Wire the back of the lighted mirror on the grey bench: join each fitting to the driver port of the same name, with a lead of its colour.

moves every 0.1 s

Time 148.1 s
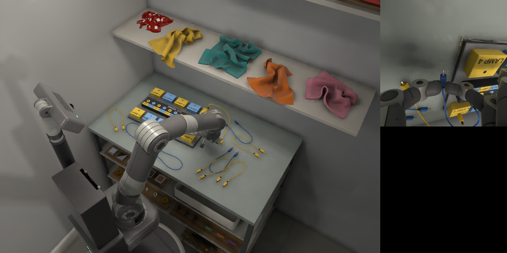C548 R525833532492590542413473541003t500485659i530608670m500512660r470594676e467725441

R481501462495499501500t500506496m500490495
R479502462495499500500t500507496m500489494
R477504463495499499500t500508495m500488493
R477506465495499498500m500487492
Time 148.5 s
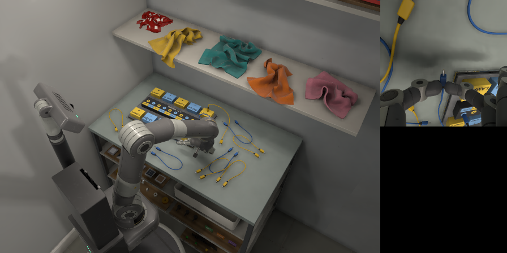C548 R514834513491593535413476542003t500485659i530608670m500512660r470594676e453720436

R479509468496499498500t500509494m500486492
R483511472497499499500
R488513479t500507496m500489494
R492513486t500506496m500490495
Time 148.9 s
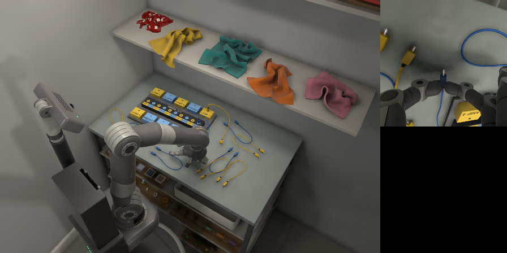C548 R506839501493595531412479542003t500485659i530608670m500512660r470594676e443719433

R495511492t500505497m500493496r500499500
R497507496
hold
Rr500501500
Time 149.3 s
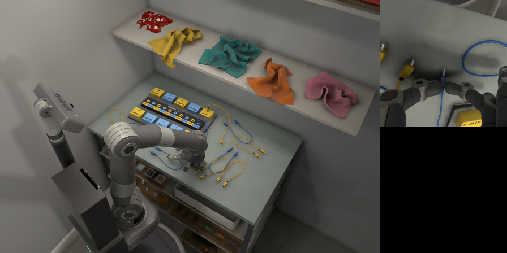C548 R505842499492595531412479542003t500485658i530608670m500512660r470593676e443719433

R500501500m500492496
Rt500506497m500490495
Rt500507496m500489494
Rt500506496m500490494
Rt500503499m500496498
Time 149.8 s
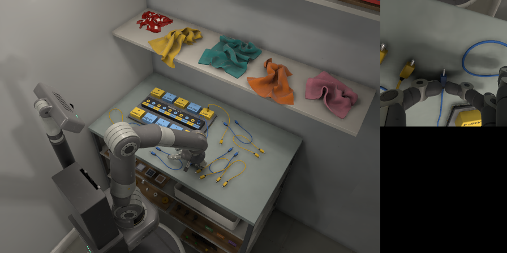C548 R505842499492595531412479542003t500485658i530608670m500512660r470594676e443719433

Rt500499500m500501500
Rt500498500m500502500
Rt500496500m500503500
Rt500495500m500505500
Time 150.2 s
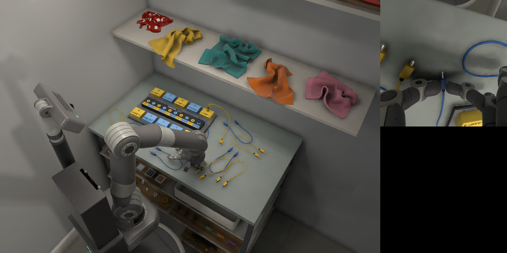C548 R505842499492595531412479542007t500484658i530608670m500514661r470594676e444719433

Rt500494500i500507495m500507500r500513494
Ri500511491r500517491
Rr500520487
Ri500509493r500517487
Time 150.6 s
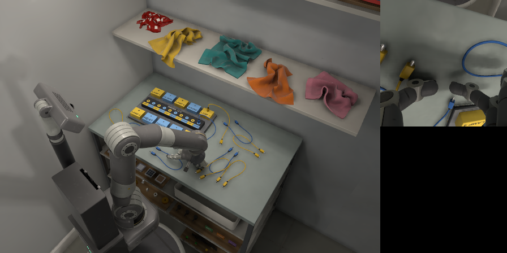C548 R505842499492595531412479542019t500478658i530614666m500520661r470613666e444719433

Ri500508493r500513490
Ri500508493
R500499500i500508493r500505497
R500497501499500500500i500507494
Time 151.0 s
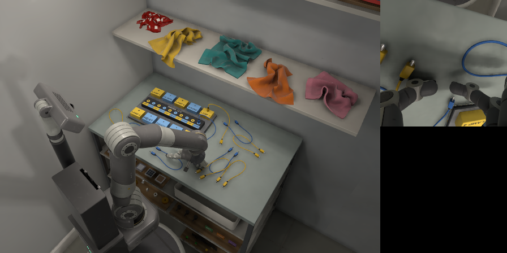C548 R505842499492595531412479542020t500478658i530620661m500520661r470625657e444719433

R500493501497500499500i500505496r500501499
R500492504489500498500i500503497
R501493508481500497500r500502498
R503496509479500497500
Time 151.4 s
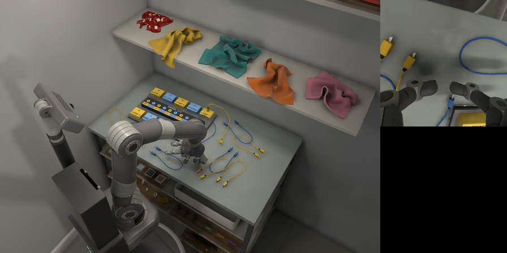C548 R505839501495599512411490545020t500478658i530624657m500520661r470622659e445719434

R503498507482501498500r500504496
R502499505489501498500
R501500502495500499500
hold
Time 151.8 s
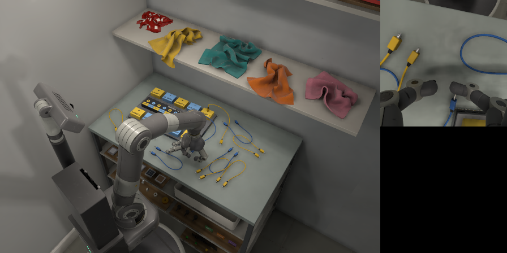C548 R506839502497600497411498547020t500478658i530625657m500520661r470622659e452720439

Rr500503497
R500500501
R500499507501498500500r500503497
R500499514500495500500
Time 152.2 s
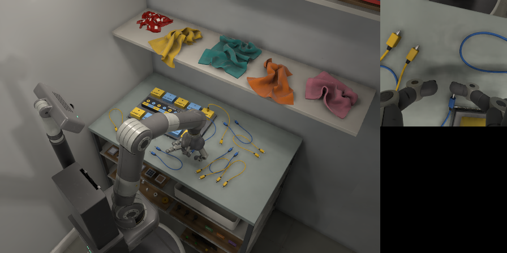C548 R506838504497600498410498544020t500478658i530625657m500520661r470621660e453721439

R501499524500492499500
R502500532500489499500
R501501530500490500500r500503497
R501501522500492500500
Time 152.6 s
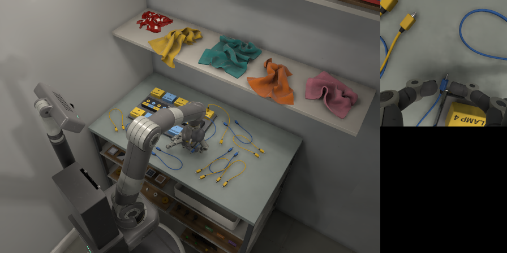C548 R507839516498600496405499531020t500478658i530625657m500520661r470620661e461723444

R501500512
R500500504r500503497
hold
Rr500503497
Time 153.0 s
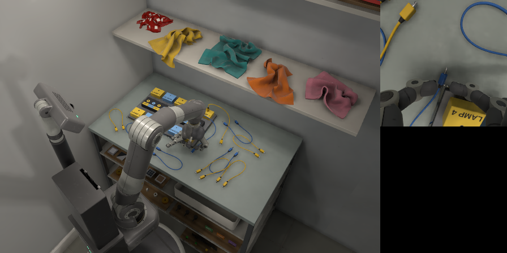C548 R507839518498600497404499529020t500478658i530625657m500520661r470619662e462724446

R500501500500499500500r500503497
R500505499499499500500r500503497
R500510499498499500500r500503497
R501513499498499501500
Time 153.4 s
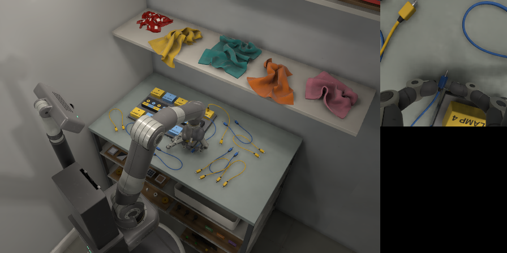C548 R507841518498600495404500528020t500478658i530625657m500520661r470617664e464725447

R500514500499499501500
R500509500
Rr500506495
R499503500499500499500r500507494
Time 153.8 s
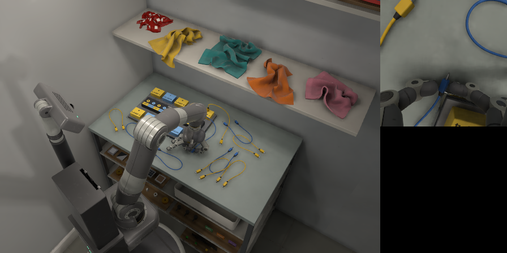C548 R507844518496600495404498527020t500478658i530625657m500520661r470618663e466726448

Rr500507494
Rt500502500m500497500r500507493
Rt500505500m500495500r500504496
Rm500495500
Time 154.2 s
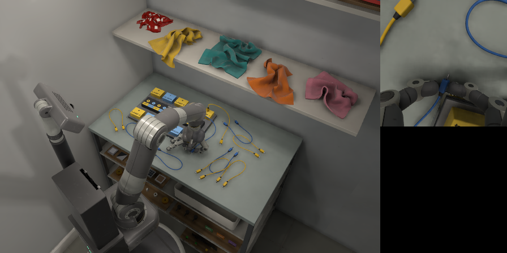C548 R507844518497600494404499527014t500480658i530625657m500517660r470622660e466726448

R499501499m500495500
Rt500499500m500499500r500503497
Rt500503498i500496504m500492496r500501499
Rt500507495i500493506m500486492r500497502
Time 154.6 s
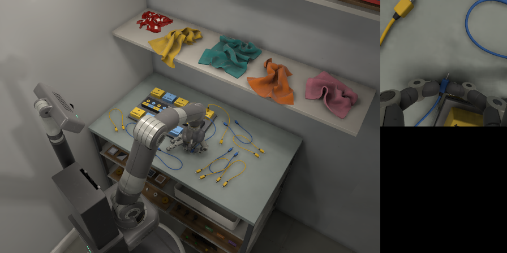C548 R507844518497600494404499527009t500481657i530623658m500513659r470621660e466726448

Rt500510494i500493506m500483490r500493505
Ri500492506m500487492r500491507
Rt500511495i500492506m500485492r500491507
Ri500492506r500491507
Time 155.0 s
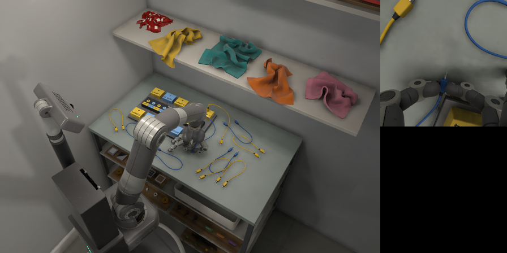C548 R507844518496600495404498527006t500483656i530614666m500512658r470617664e466726448

R500502500i500492505
Rt500511495i500492505r500492506
Ri500492505
Ri500492505
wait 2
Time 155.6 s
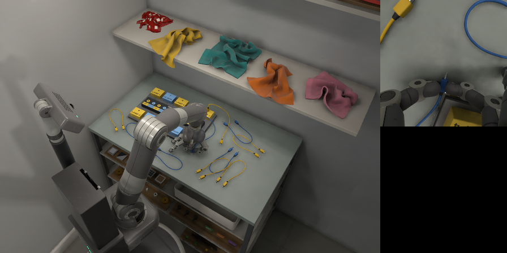C548 R507844518495600495404497527006t500483657i530610668m500511659r470615665e467726448

Ri500511492r500508493
Rr500509492
Ri500510492r500509492
Ri500509492r500508492
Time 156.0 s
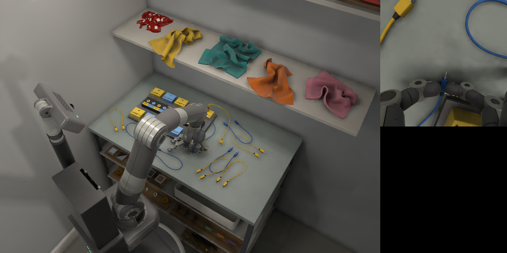C548 R507845518496600495404497527005t500483656i530619662m500512659r470620662e466726448

Ri500507493r500508492
Ri500505496r500508493
hold
hold
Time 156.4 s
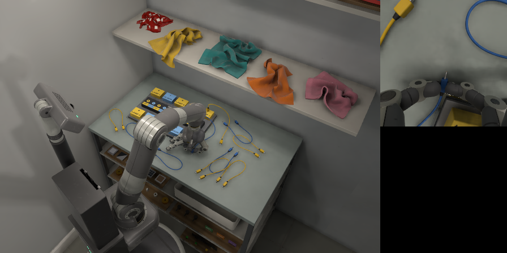C548 R507845518497600494404499527005t500483656i530626655m500512659r470625656e466726448

hold
R499497500
R499492500
R499483501500501500500
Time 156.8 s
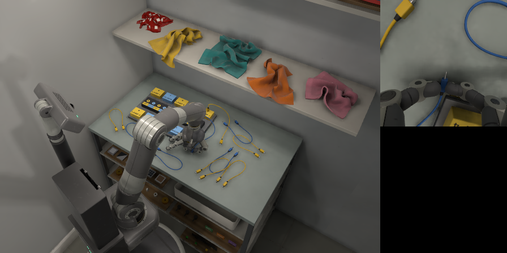C548 R507843518497600494404499527005t500483657i530626655m500512659r470629653e465725448

R500474504502503499500
R498467510506508498500
R494463516509514497500
R491464525512520494500
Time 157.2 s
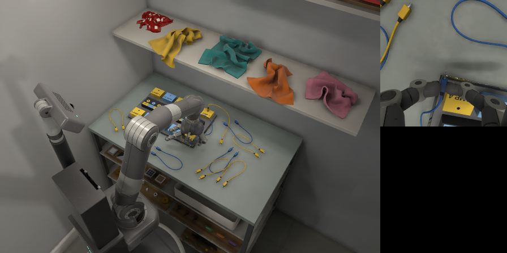C548 R506832521499600500407499536005t500484657i530626656m500512659r470629653e457722443

R489469532515523492500
R487476537514523491500
R487481539512521491500
R487486541511519490500
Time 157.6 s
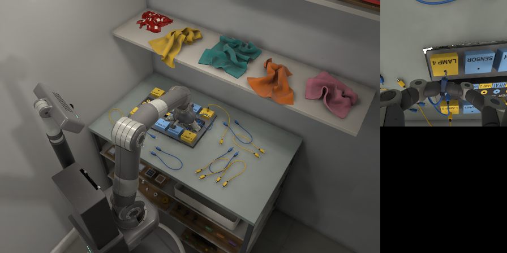C548 R501818538517597519427500568005t500484657i530626656m500512659r470629653e448720441

R486488540510518490500
R488491539509518490500
R493494540508517489500
R497497542507518488500
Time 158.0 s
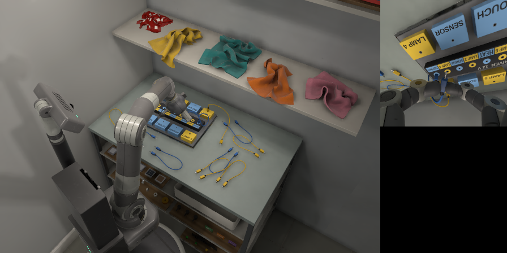C548 R497813556538590523449500586005t500484657i530626656m500512659r470629653e450722448

R503502545507519487500
R509506547506519485500
R513509547505519485500
R517512544504518486500
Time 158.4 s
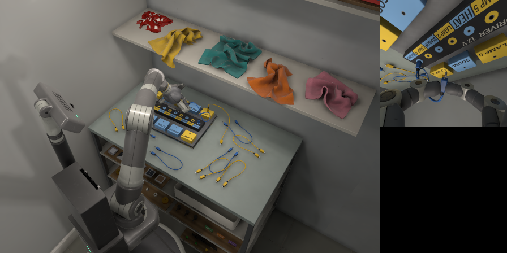C548 R501815576560578515476500597005t500484657i530626656m500512659r470629653e455731471

R523516539502516487500
R527520534501513489500
R528523528501510490500
R525523520500508492500
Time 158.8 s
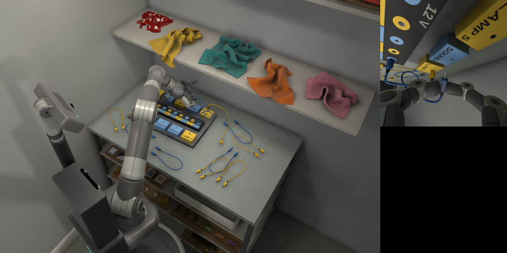C548 R512822591574568502498500600005t500484657i530626656m500512659r470629653e455748494

R516519513500504495500
R509512507500502497500
R504505502
R501502500
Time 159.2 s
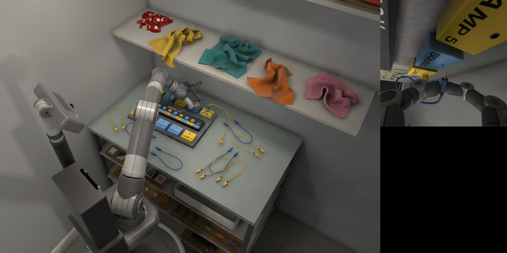C548 R517828594577564498503500600005t500484657i530626656m500512659r470629653e455756501

hold
R500500499500499500500
hold
R500500500
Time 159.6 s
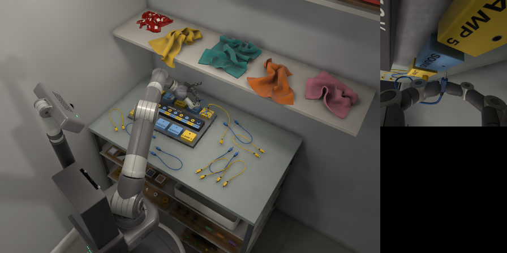C548 R517828594577564498502500600005t500484657i530626656m500512659r470629653e456755501

hold
R500501499498500500500t500506497m500490495r500498502
R499503498495500500500
R499505498494500500500
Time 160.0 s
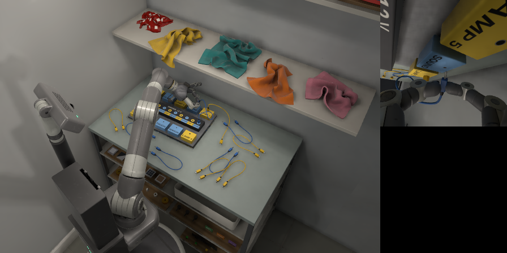C548 R517829594577564495502505600006t500483657i530626656m500512660r470628654e455756502

R500506498496500500500r500498502
R501505499
Rt500505498r500498502
R499501500
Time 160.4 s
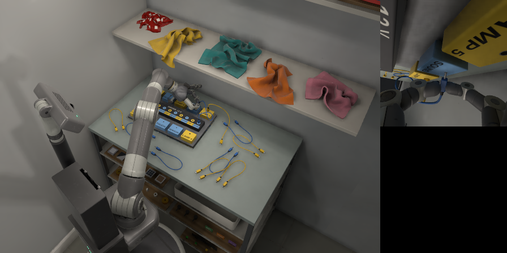C548 R517831593576564494502507600006t500483657i530626656m500512660r470626656e455758503

R498500500
R496499501
R494498501
R494499500
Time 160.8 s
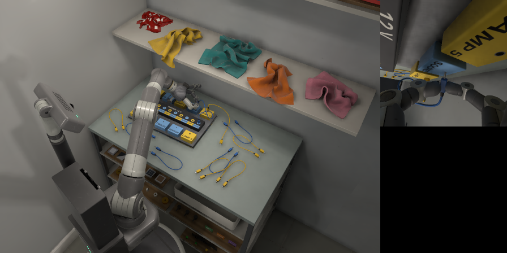C548 R515830593577564494502507600006t500483657i530626656m500513660r470625657e454758503

R493499500
R492500501
R491501501r500498502
R495500501
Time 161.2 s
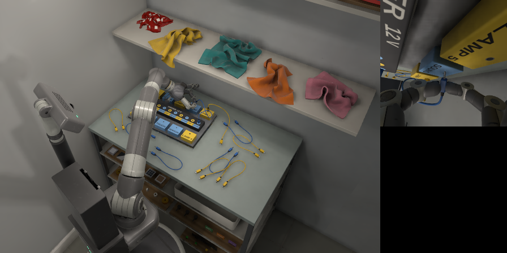C548 R513830594577564494502507600006t500483657i530626656m500512660r470625657e453758503

R498500500
Rr500498502
hold
hold
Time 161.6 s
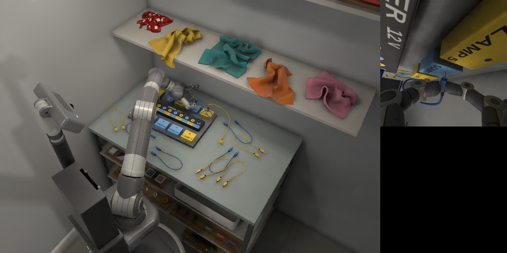C548 R512830594576564494502507600006t500483657i530626656m500512660r470622659e453758504

R503498500
R505497500
R507497499
R509498499
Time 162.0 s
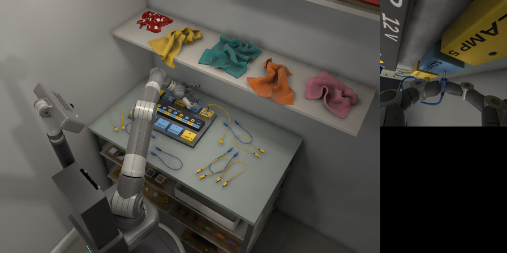C548 R514829594577564494502507600006t500483657i530626656m500512660r470622659e453758503

R508500499
R506503500
R503502500
hold
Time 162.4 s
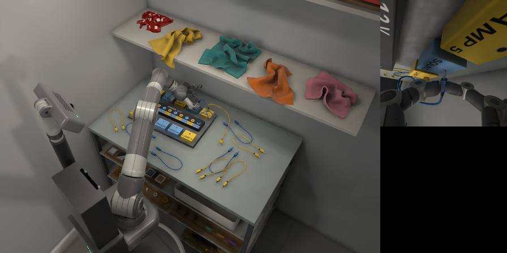C548 R517830594576564494502507600006t500483657i530626656m500512660r470622659e455758503

hold
hold
R499501500
R498501500m500491495
R499502500
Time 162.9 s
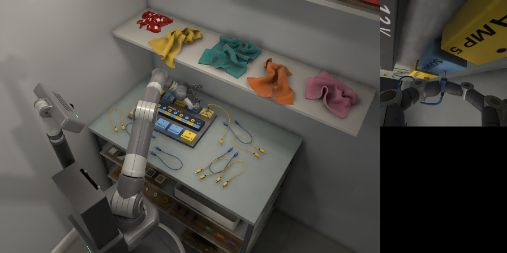C548 R516830594577564494502507600006t500483657i530626656m500512660r470622659e454758503

R500503500
R500503500
hold
hold
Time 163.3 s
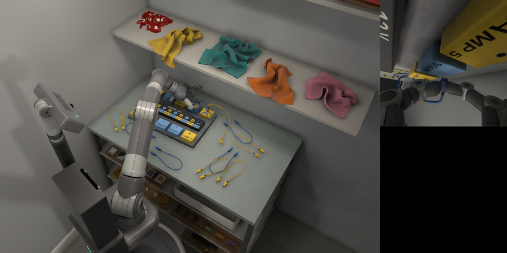C548 R516831594577564494502507600006t500484657i530626656m500512660r470622659e454758504

hold
hold
hold
R498499500
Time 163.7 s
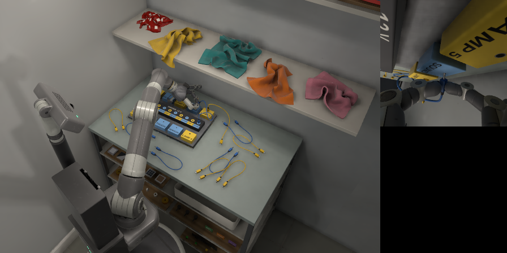C548 R516831594576564494502507600005t500484657i530626656m500512660r470622659e454758504

R496498500
R494499500
R493500499
R492501499
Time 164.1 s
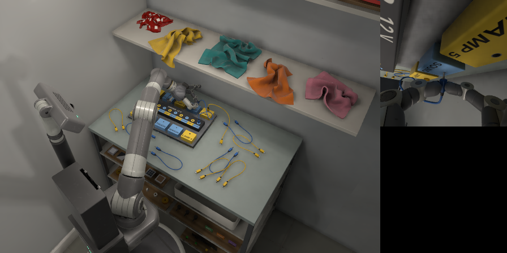C548 R515830594577564494503507600005t500484657i530626656m500512660r470622659e454758503

R492501500t500504498
R494501500
R496502500
R497501500
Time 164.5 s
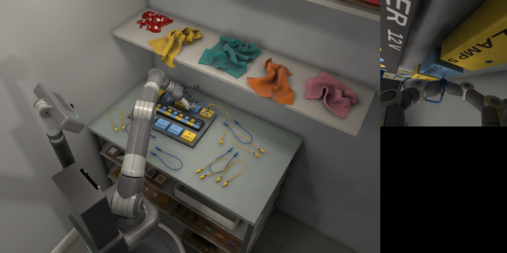C548 R512830594577564494502507600005t500484657i530626656m500512660r470622659e452758504

hold
hold
hold
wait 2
R503499500501500497500
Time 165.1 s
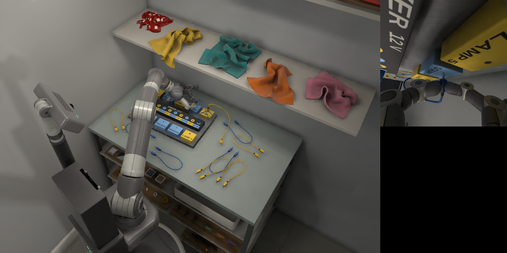C548 R511830594577564494502507600005t500484657i530626656m500512660r470622659e452758504

R506496501502500495500
R509497501503500493500
R510500500503500493500
R506502500
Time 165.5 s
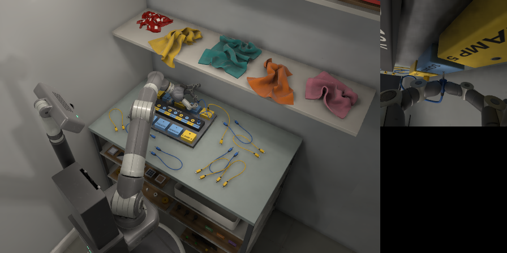C548 R515830594582557496503503600005t500484657i530626656m500512660r470622659e451757504

R502500500500499498500
hold
R500500500500500500500
hold
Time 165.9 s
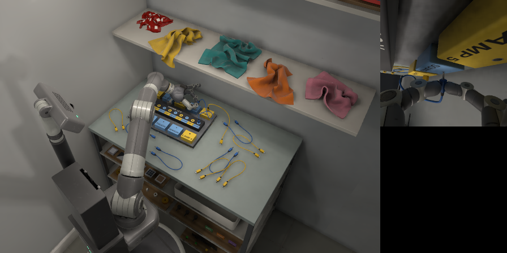C548 R515830594583556496502503600005t500484657i530626656m500512660r470622659e451757504

R500501500m500493496
R500502500
R499503500
R498502500t500503498
